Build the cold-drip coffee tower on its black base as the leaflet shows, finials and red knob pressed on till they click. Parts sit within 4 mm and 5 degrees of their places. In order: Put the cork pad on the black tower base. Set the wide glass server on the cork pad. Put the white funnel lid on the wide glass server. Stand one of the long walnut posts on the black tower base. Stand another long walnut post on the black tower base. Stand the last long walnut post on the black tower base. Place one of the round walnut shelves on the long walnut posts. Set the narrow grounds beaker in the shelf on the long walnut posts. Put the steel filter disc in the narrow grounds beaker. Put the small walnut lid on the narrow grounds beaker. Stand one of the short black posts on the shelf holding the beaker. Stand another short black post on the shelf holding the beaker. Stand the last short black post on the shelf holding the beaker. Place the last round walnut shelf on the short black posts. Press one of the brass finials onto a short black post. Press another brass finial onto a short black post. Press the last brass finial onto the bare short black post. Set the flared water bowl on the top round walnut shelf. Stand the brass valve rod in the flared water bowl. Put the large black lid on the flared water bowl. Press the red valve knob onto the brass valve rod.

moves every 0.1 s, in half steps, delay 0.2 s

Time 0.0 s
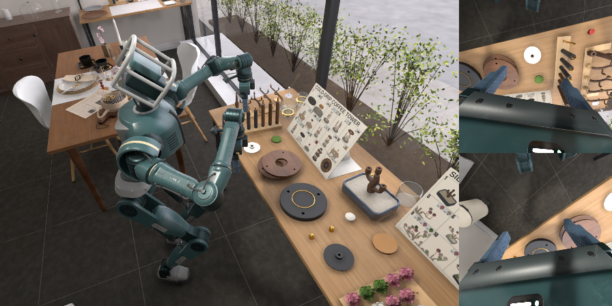C541 R493707477499600500505500600110e470684413 L505694561500600500505500600110e468670620

hold
B501499502
B502495509
B504489518
B507484526
B510479534
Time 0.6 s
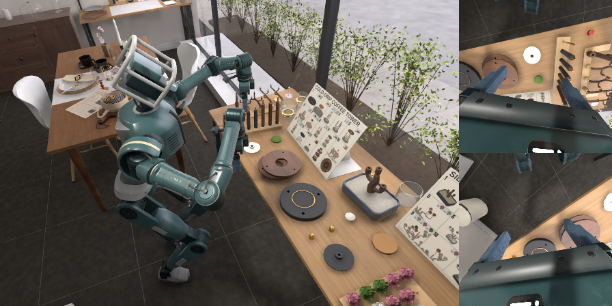C541 R494707477499600500503500600110e471684413 L504694562500600500504500600110e467670620

B511475541
B513472547
B515469552
B516467556
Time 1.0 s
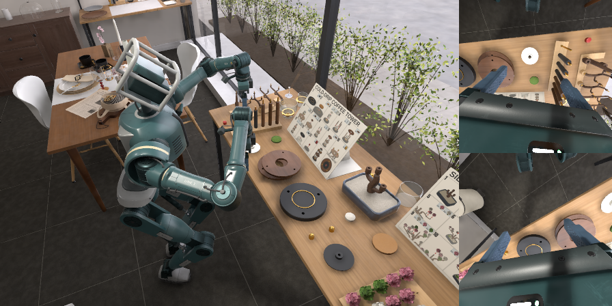C541 R501707478499600500492500600110e484684412 L502694564500600500493500600110e459670618

B516466559
B517465560
B517465560
B517466559
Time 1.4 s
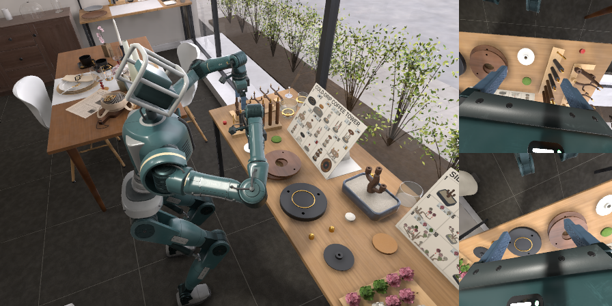C541 R512707483499600500475500597110e506684414 L498694567500600500475500597110e447670613

B516467556
B515469552
B513472547
B511476541
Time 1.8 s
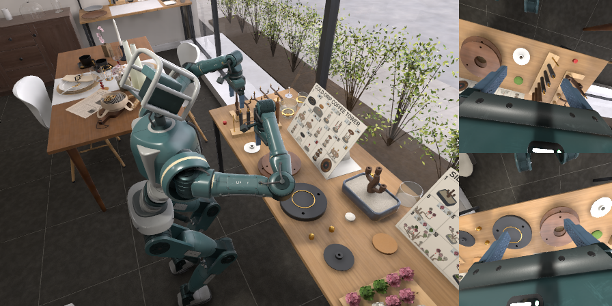C541 R523707489499600500458500591110e529684420 L494694569500600500459500591110e435670606

B509480534
B507485526
B504490518
B502495509
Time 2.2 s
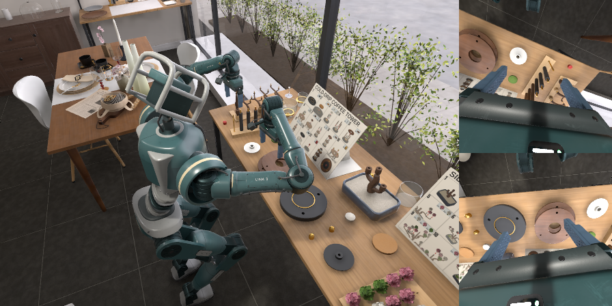C541 R529707494499600500448500585110e544684427 L491694570500600500448500586110e428670599

B500497504
B499495507
B498490516
B497484524
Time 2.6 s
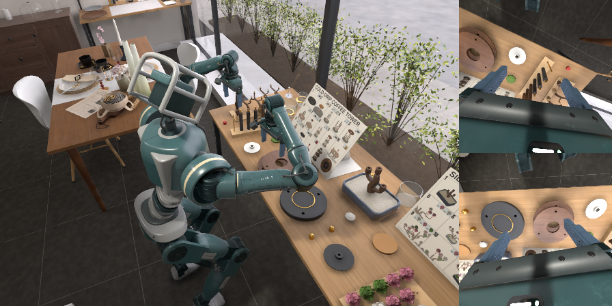C541 R530707495499600500446500584110e548684429 L490694570500600500446500584110e426670597

B496479531
B495475538
B495472544
B495469549
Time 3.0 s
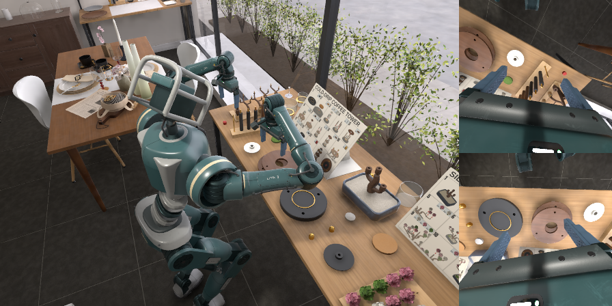C541 R530707496499600500439500579110e553684431 L485694568500600500440500580110e420670591

B494466552
B494464555
B494463557
B494463558
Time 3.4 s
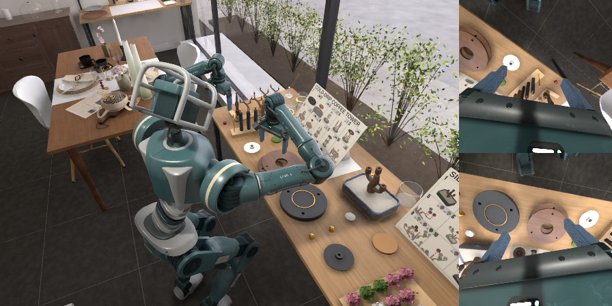C541 R531707498500600500428500569110e562684437 L474694562500600499428500570110e407670575

B494463557
B494464555
B494467552
B495470548
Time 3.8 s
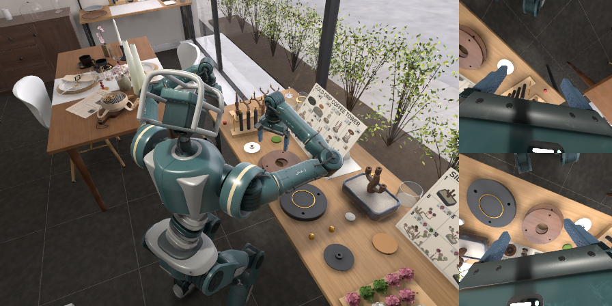C541 R531707500500600499417500556110e572684446 L464694553500600500417500556110e396670555

B495472543
B496475537
B496480531
B497485524
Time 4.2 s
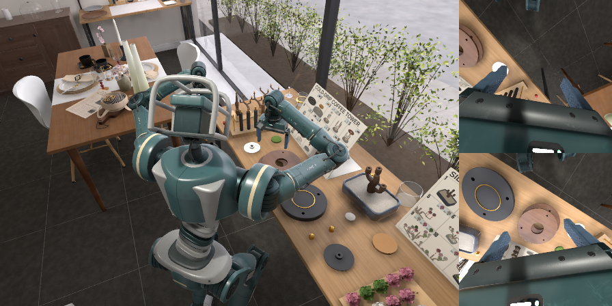C541 R531707502500600499410500543110e580684455 L457694545500600500410500544110e389670536

B498490516
B499495508
hold
hold
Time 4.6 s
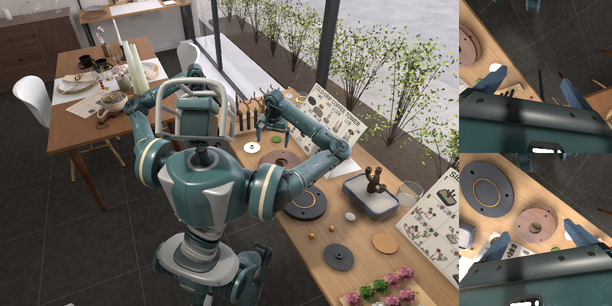C541 R531707503500600500407500537110e583684459 L454694541500600500407500538110e387670526

hold
hold
R510498490500506500492e512488484 L490504494500496500500e484496493
R522498478500512500500e526474465 L475508489500490500500e468490484
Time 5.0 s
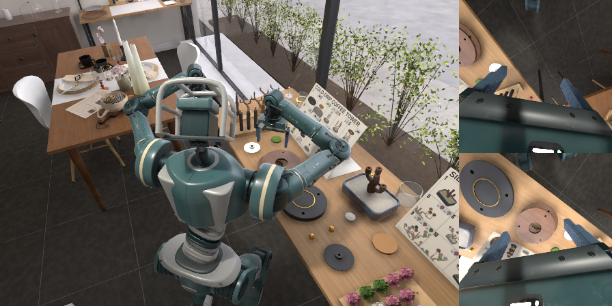C541 R530707503500600499407500537110e583684460 L454694541500600499407500538110e386670526

R542494460500522500500e539460436 L453514478500482500500e443482468
R556492445500530500500e546452411 L436520472500476500500e427486457
R565490436500536500500e545452394 L423526466500472500500e417500448
R568492434498538501500e536458390 L416528463500470500500
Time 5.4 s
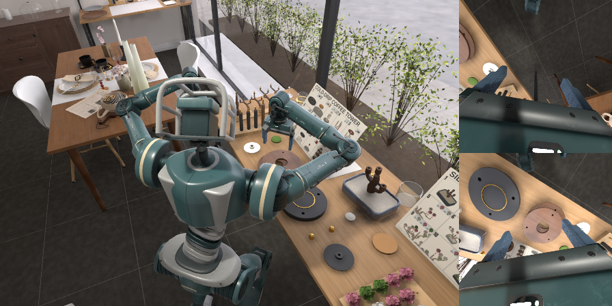C541 R537706497500600500413500549102e588679452 L447696538500600500404500528110e379668522

R570492433498538501500e530482391 L414528462500468500500
R570494433500538500500 L415528464500468500500
R568502434500538500500 L415528464500468500500
R566514435500540500500 L415528464498468501500
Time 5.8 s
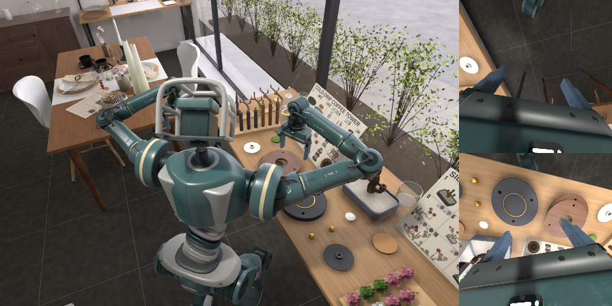C541 R552704482499600500430500571102e597671429 L429702530500600500400500505110e362671509

R564526438499538498500 L420526465498470501500
R565536440499538498500 L428522467499472503500
R563542441498538501500 L448516477501480502500
R562544439498538501500 L467510487500488500500
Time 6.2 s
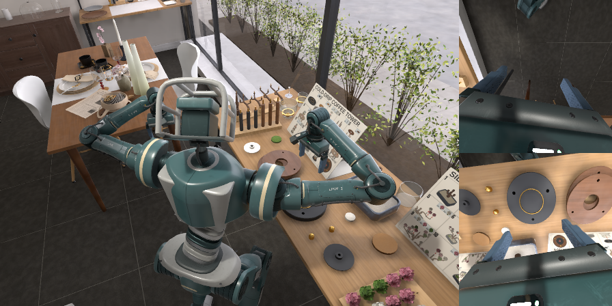C541 R567708468500600500453500588102e599676407 L411708522501600500402501482110e348679492

R562544439500538500500 L485506495
R563542441500538500500 L495502499
R563542441499538498500
R563544441499538498500
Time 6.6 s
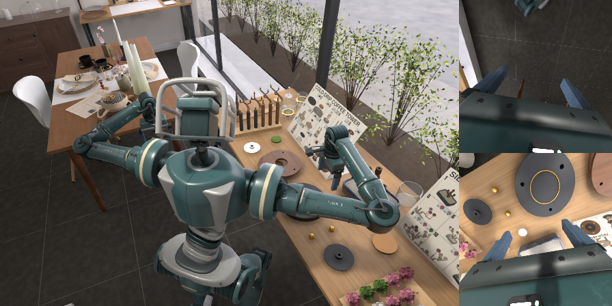C541 R581718455499600500481500598102e595681385 L404710520501600500403501474110e343683483

R563542441500538500500
R563542441500538500500e464506445
R562542439500538500500e464508454 Le502502503
R562542439500538500500e467504459
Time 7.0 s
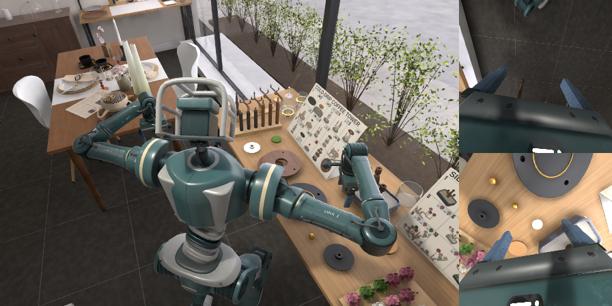C541 R595727442499600500510500599102e587683369 L404710520500600500403500474110e343683483

R563542441499538498500e472500468 Le500498500
R563544441499538498500e478498473
R563542441502538499500e483498478
R563542441500538500500e486500483
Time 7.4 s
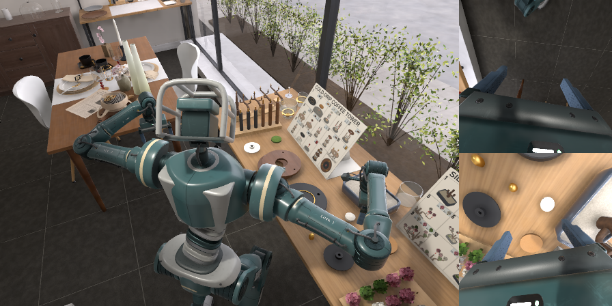C541 R609737429499600500538500592102e580684360 L404710520500600500403500474110e344683483

R560542443500536500500e491502492 Le500500500
R555538448499534498500e496500493
R543528459499526498500e501500497
R527518475500516500500e502500499
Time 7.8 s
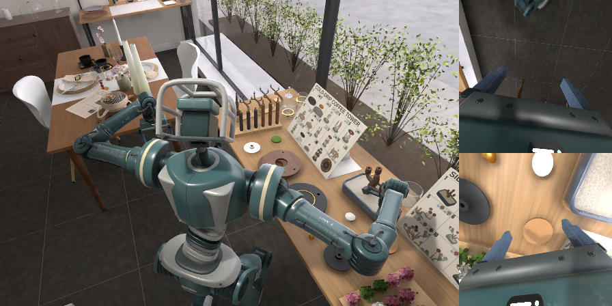C541 R623746416499600500562500578102e577683357 L404710520500600500403500474110e344683483

R513508490500508500500e500500500
Re499500498
R500500500
hold
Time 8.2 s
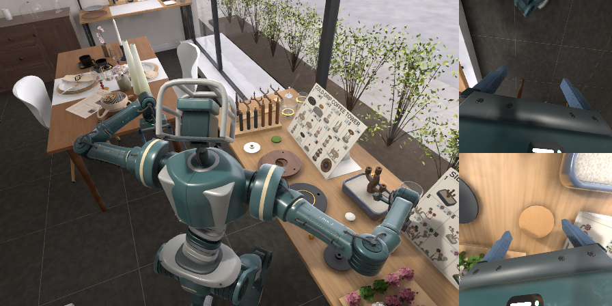C541 R628750411499600500571500571102e577683357 L404710520500600500403500474110e344683483

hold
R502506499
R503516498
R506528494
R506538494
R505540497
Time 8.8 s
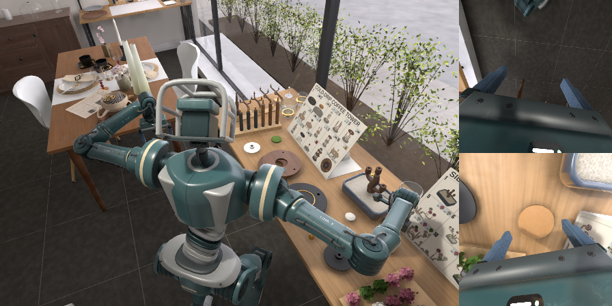C541 R628751411500600500571500571102e577683357 L404710520500600500403500474110e344683483

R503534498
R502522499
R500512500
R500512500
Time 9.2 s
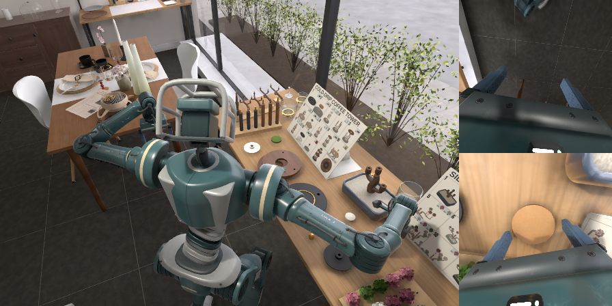C541 R629759410500600500570501571102e579683359 L404710520500600500403500474110e344683483

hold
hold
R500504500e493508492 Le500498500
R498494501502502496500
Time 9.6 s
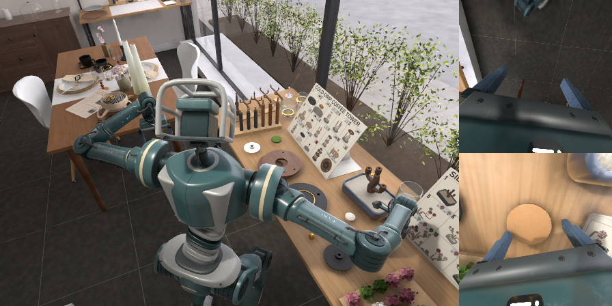C541 R629760410499600499570502571102e579683359 L404710520501600500403501474110e344683483

R495480499502508496500
R492466498502514499500
R489462497502518499500
R489466497500518500500
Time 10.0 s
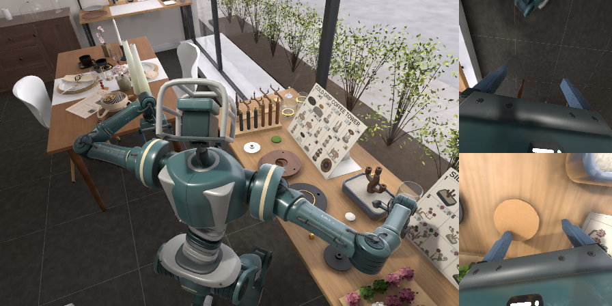C541 R629758410500600499572501569102e578684358 L404710520500600500403500474110e344683483

R492476498500516500500
R495486499500510500500
R497492499500504500500
R497498499
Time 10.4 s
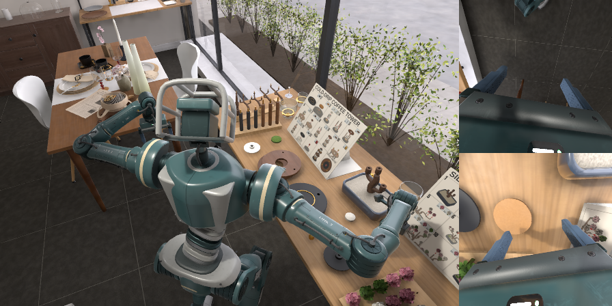C541 R627751409500600500581500559102e575683355 L404710520500600500403500474110e344683483

hold
hold
hold
R489500497
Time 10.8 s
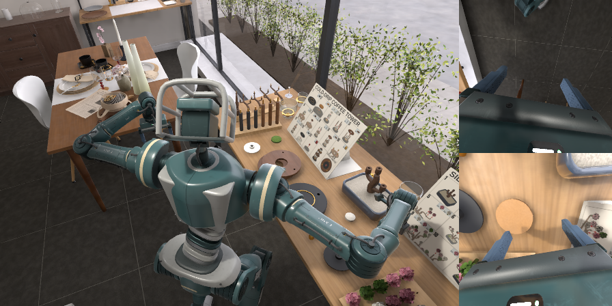C541 R626750409500600500582500558102e575683355 L404710520500600500403500474110e344683483

R475500493e482506485 Le500498500
R459500489e469504474
R448500486e465498471
R455500489e468498477
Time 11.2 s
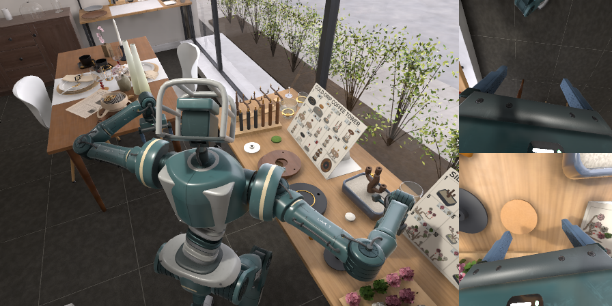C541 R622750408500600500582500558102e573683353 L404710520500600500403500474110e344683483

R468500493
R484500496
R495500499
hold
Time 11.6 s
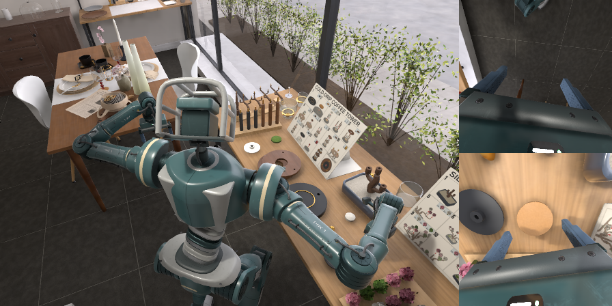C541 R614750406500600500582500558102e567683348 L404710520500600500403500474110e343683483

hold
hold
R500506500
R501516502
R501528502
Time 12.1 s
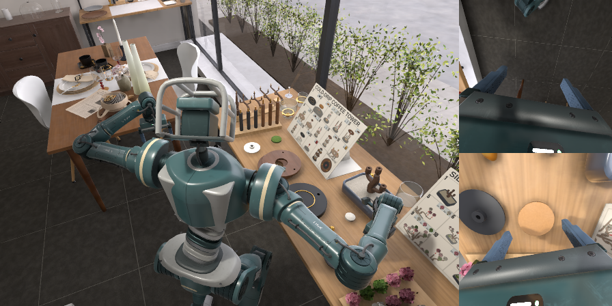C541 R614750406500600500582500558102e566683348 L404710520500600500403500474110e343683483

R501538502
R501540502
R502534499e505508504
R500522500
